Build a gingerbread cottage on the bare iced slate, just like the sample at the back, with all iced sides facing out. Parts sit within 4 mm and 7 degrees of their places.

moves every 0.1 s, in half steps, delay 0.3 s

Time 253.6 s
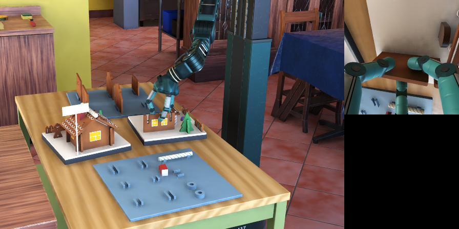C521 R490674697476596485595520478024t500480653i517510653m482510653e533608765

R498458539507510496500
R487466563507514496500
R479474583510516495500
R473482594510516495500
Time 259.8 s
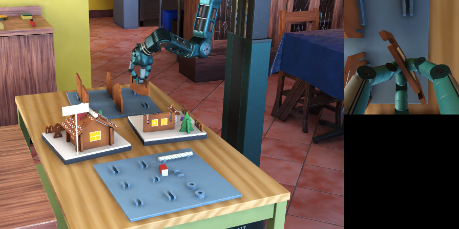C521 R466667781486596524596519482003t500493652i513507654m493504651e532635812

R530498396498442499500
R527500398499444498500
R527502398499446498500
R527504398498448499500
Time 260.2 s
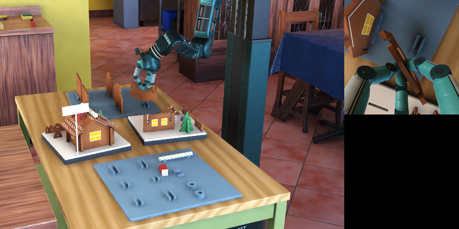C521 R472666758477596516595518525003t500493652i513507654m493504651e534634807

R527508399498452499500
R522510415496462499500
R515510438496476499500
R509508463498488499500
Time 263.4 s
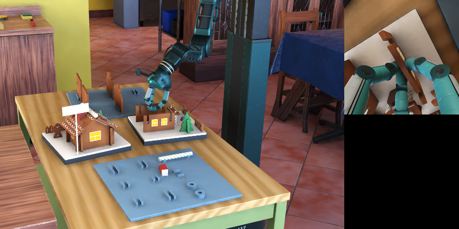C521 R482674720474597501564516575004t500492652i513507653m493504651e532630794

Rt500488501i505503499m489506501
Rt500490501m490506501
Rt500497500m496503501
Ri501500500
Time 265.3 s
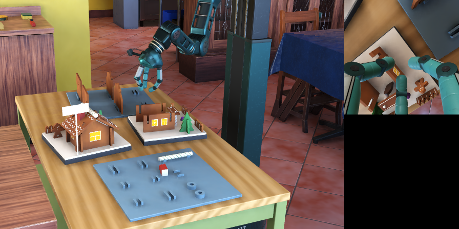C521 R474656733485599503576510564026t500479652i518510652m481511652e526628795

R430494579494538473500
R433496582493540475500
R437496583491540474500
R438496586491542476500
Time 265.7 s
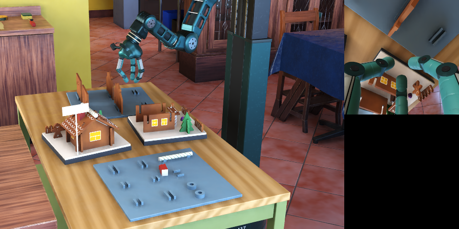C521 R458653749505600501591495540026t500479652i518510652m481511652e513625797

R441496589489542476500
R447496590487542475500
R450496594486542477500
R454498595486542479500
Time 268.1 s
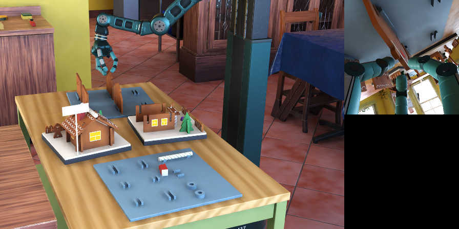C521 R427665809530571436566436461026t500479652i518510652m481511652e487615834

R500500500
hold
Rt500503500i498499500m502499500
Rt500505500i496498500m504498500
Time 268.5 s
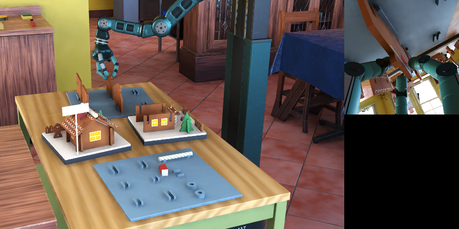C521 R429668806530571436566436460026t500479652i518510652m481511652e489616832

Ri496498500
Rt500505500i496498500m504498500
Rt500505500i496497500m504498500
Rt500505500i496497500m504498500
Rt500505500i495497500m504497500
Rt500499500i500500499m505497500
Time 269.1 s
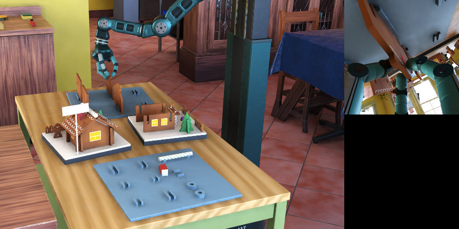C521 R429668806530571436566436460017t500484652i514508652m485509652e489616832

Rt500499500i500500499m505497500
Rm506497499
Rm506496499
Rt500503499i496498498m504498498
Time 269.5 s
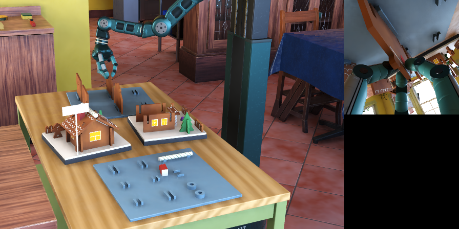C521 R429668807530571436566436461011t500487653i513508653m489506653e489616832

Rt500507497i490494495m508495495
Rt500511495i485492492m512493491
Rt500509495i484491491m513492491
hold
R500496500
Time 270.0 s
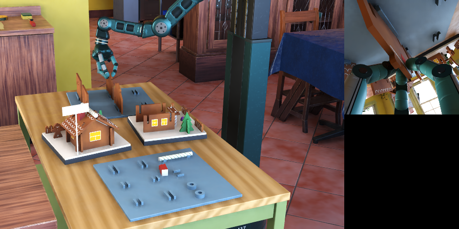C521 R429668806530571436566436460007t500489652i514508653m493504653e489616832

R500482500
R498466493
R485468468495498503500
R472476441493496504500
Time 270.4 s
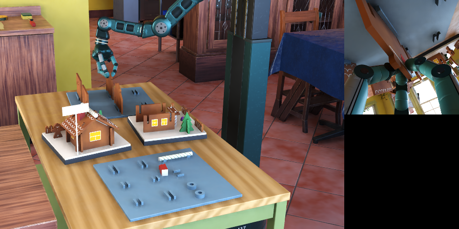C521 R429668806530571436566436460004t500492650i513507653m494504652e489616832

R470478420490494505500
R479476406490494505500
R491474399490494505500
R501472400491494503500
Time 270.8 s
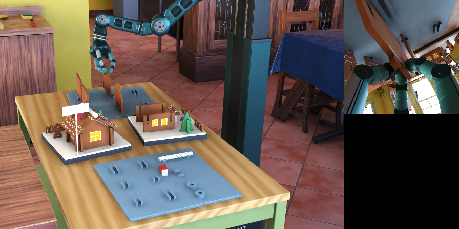C521 R425662800530569434567436463004t500492650i513507653m494504652e486614830

R514472402491494501500
R522474402493494502500
R530476403494496500500
R538476405494496498500
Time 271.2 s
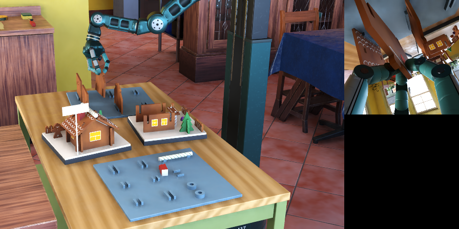C521 R423656778531565431571436472004t500492650i513507653m494504652e483610821

R545476409496496499500
R550478411496496499500
R556480415497496497500
R561480418499496498500
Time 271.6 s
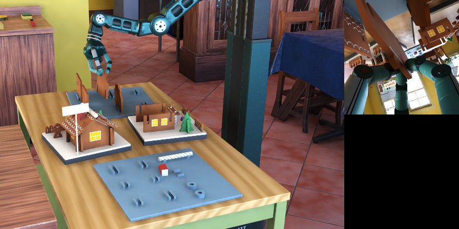C521 R429650757534562429572435477004t500492650i513507653m494504652e485610812

R566482422501498496500
R570484423501498496500
R575486427501498496500
R579488432503500497500
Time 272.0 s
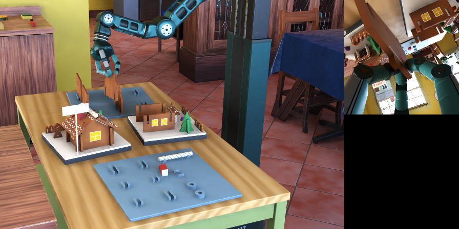C521 R441646737537561430572434480004t500492650i513507653m494504652e491613803

R585490440506500495500
R590492446507502496500
R594494454507504498500
R597498465509506499500
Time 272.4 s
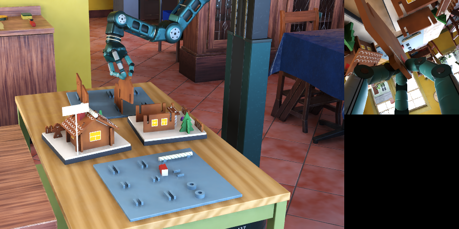C521 R457643721539561431571432479004t500492650i513507653m494504652e499615794

R598502482511510499500
R593506497513512500500
R572508512511510499500
R545508516508508500500
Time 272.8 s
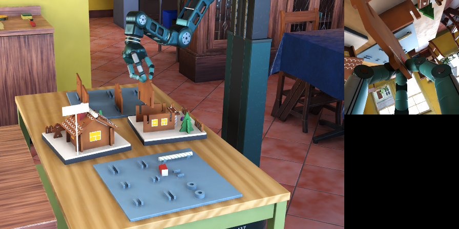C521 R478642711537565434569433473004t500492650i513507653m494504652e509619789

R522504511
hold
hold
hold
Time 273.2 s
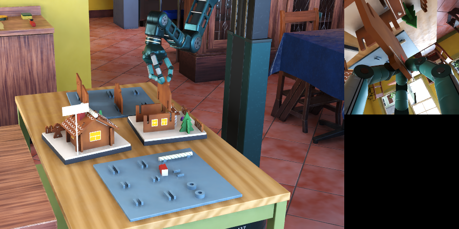C521 R494643712531570436566436462004t500492650i513507653m494504652e519624790

R500520500501500498500i486492492m511493492
R500540500t500504498i488493494m510494494
R499544502499502498500i489493494m509495494
R499540502t500503498m508495495
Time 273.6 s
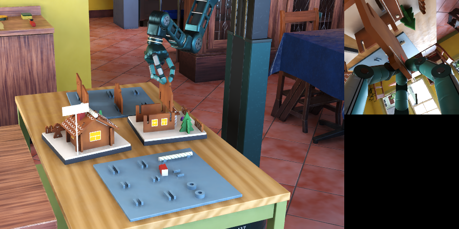C521 R494644712531570436566436461004t500492650i513507653m494504652e520624790

R500532500t500503499i490494495
R502522501m507496496
R500514500t500503499
R500512500
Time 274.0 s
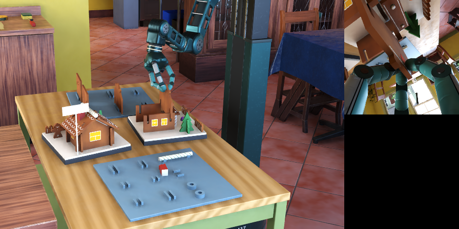C521 R494652712532570436565434461004t500492651i513508653m494504652e522626793

R500512500t500502499i491495496
R500516500
R500522500
R500528500
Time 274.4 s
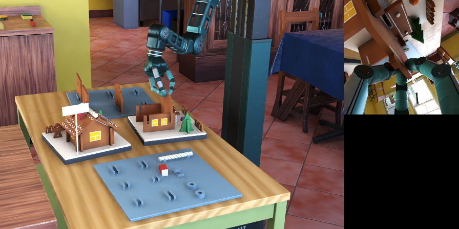C521 R494656712532570436565434461004t500491651i513508653m493504652e522627794

R500526500
R499520502
R499512502
R500506500
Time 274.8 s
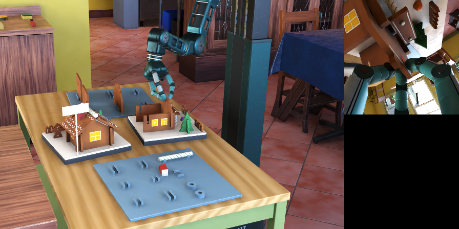C521 R495661712532570436565434461005t500491651i513508653m494504652e523628795

Rm506496496
hold
R500502500
hold
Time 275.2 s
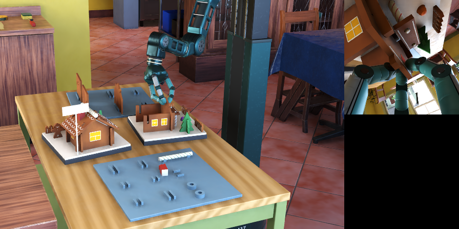C521 R494664712532569436565434461005t500491651i513508653m494504652e523628796

hold
Rt500499500i494497497m502499498
Rt500493501i500500499m495503500
Rt500489501i504502499m490506500
Rt500489502i504503500m489506501
Ri504502500m491505501
Rt500498500m496502500
Rm499500500
hold
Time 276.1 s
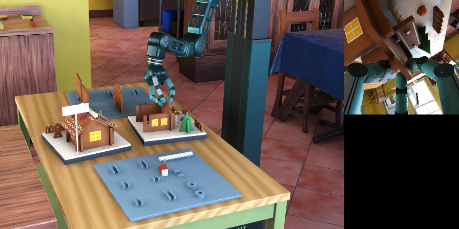C521 R495665712532570436565434461019t500482652i516509652m486508652e524628796

hold
R495484515t500499500
R489470530m499500500
R473468540503500503500
R455474543508500507500
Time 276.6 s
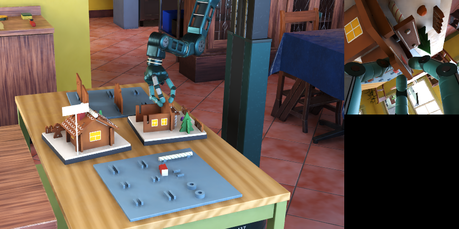C521 R494665712532570436565434461025t500480652i518510652m482510652e524628796

R434482545517500512500
R416492547526500516500
R411496552534500519500
R411496556536500518500
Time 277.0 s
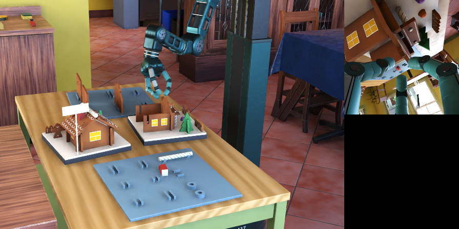C521 R489658720530572437566437459026t500479652i518510652m482511652e521629798

R417494560539502516500
R421492566539502516500
R426490571540502514500
R431490575541502510500
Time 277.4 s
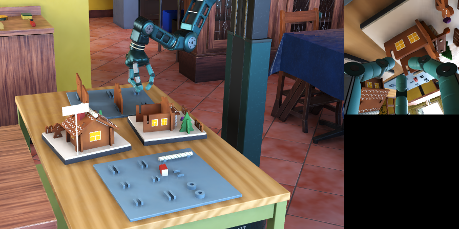C521 R470657733520588456573457447026t500479652i518510652m481511652e513623794

R437494577540502506500
R444500575536502505500
R458512554524502503500
R473520534512502502500
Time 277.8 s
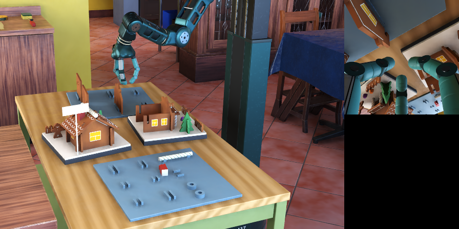C521 R453656749511598484575481437026t500479652i518510652m481511652e505617790

R488514517
R496504505501500502500
hold
hold
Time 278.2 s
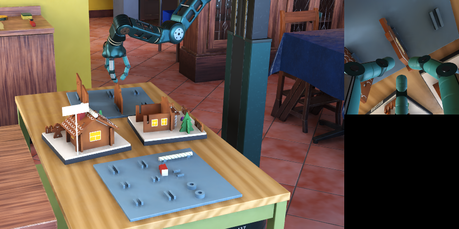C521 R443658762509600502574495433026t500479652i518510652m481511652e500614790

R502520499
R502538499
R502542501
R500536500
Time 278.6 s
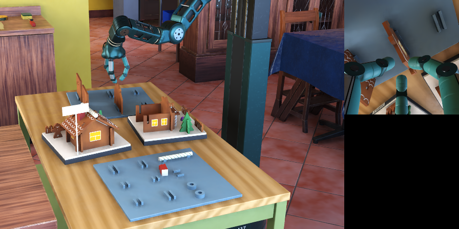C521 R443658763508600503574496433026t500479652i518510652m481511652e500614791

R498522499
hold
hold
hold
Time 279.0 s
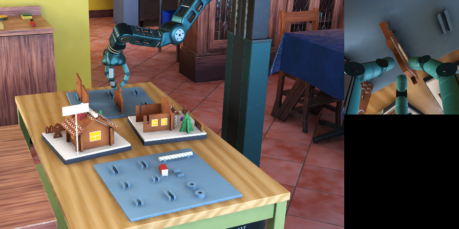C521 R443667763509600503574496433026t500479652i518510652m481511652e502615791

Rt500504500i496498500m504498500
hold
Rt500504500i496498500m504498500
Rt500504500i495497500m504498500
Rt500504500m504498500
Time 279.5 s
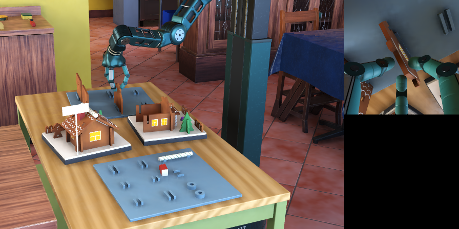C521 R443668763508600503574496433025t500479652i518510652m482511652e501615791

Rt500504500i495497500m504498500
Rt500504500i499500500m504497500
Rt500505500m505497500
Rt500505500m505497500
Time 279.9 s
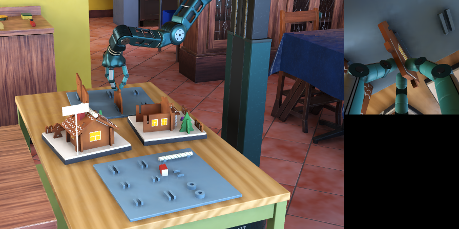C521 R443668763508600503574496433014t500485652i513507653m486508653e502615791

Rt500506500m506497499
Rt500506500m506496499
Rt500502499i495497498m504498498
Rt500505496i489494495m508495495
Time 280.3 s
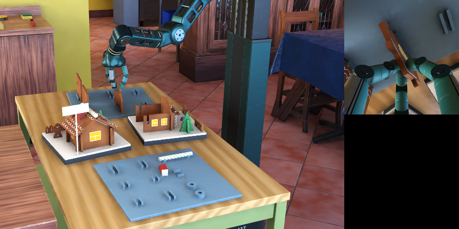C521 R443668763508600503574496433008t500489653i514508654m491505653e501615791

Rt500509493i484491491m513493491
R500490500t500511493i483490490m514492490
R500472500t500510495
R498462487493506504500
R494464467479518506500
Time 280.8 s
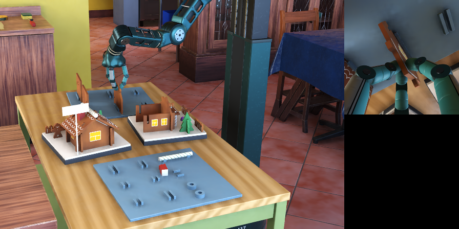C521 R443668763508600503574496433004t500492652i513508653m493504653e502615791

R489468448468530509500
R485464439464536510500
R487460433462540507500
R488458431463542505500
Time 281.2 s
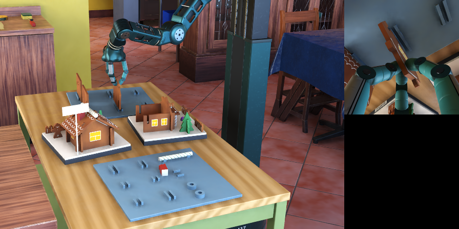C521 R442661759506600495570493429003t500493652i513508653m494504652e501615791

R491458433463542505500
R493458433463542503500
R495458436465544500500
R494460439465546498500
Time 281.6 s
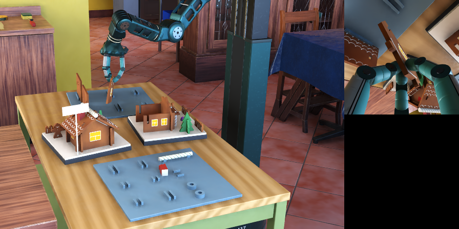C521 R439653744494594468548475416003t500493652i513507653m494504652e499612789

R496464444466548496500
R498464445467546492500
R499466448469546491500
R501470454472548489500
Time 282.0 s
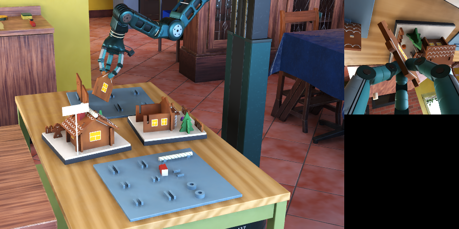C521 R437643729478583449519452414003t500493652i513507653m494504652e499609786

R505474458473550487500
R506478460473550485500
R509482465476548482500
R512488468477548480500
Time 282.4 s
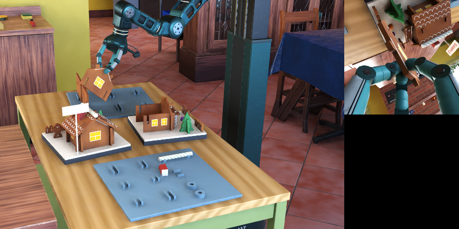C521 R436636717463572441486433427003t500493652i513508653m494504652e499606782

R515492471479548479500
R520496475482548478500
R524500478483550474500
R526506483485548473500
